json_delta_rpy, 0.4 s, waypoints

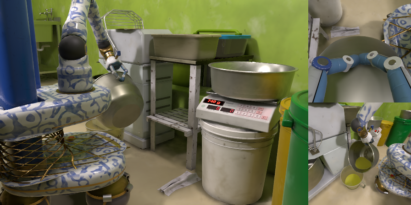R 382 132 512, -3 -69 -72, -85 40 -35, 0, tips 0 -7 141, 6 1 142, -8 3 147. Camera -414 -1027 769, 64 72 -26, 75 -66 1

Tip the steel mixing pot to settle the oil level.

{"arm": {"position": {"x": 1.0, "y": 1.5, "z": 4.6}, "rotation": {"roll": 1.6, "pitch": 0.4, "yaw": -0.1}, "grip": 0.08, "thumb": {"thumb_x": 0.0, "thumb_y": 10.2, "thumb_z": -6.6}, "index": {"index_x": -18.9, "index_y": -8.7, "index_z": -13.9}, "middle": {"middle_x": 28.5, "middle_y": -14.7, "middle_z": -23.6}}}
